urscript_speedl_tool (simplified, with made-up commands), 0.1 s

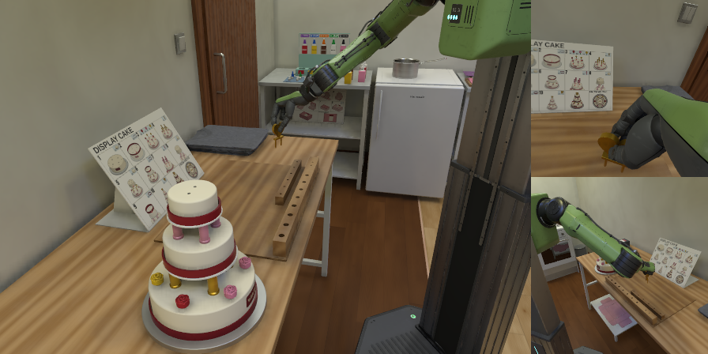R 31 440 1277, -33 90 -29, -74 -6 67, 3, tips 16 37 124, 24 54 126, 7 55 125, -10 42 56. Base. Camera 676, -1 44 90, 100 3 0

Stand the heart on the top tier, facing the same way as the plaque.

speedl(in_tool([0.223, 0.052, -0.021, -0.39, -0.10, 0.90]), a=5)
rq_move(255)
set_thumb([0.000, 0.000, 0.000])
set_index([0.000, 0.000, 0.000])
set_middle([0.000, 0.000, 0.000])
set_ring([0.000, 0.000, 0.000])
set_base([0.000, 0.000, 0.00])
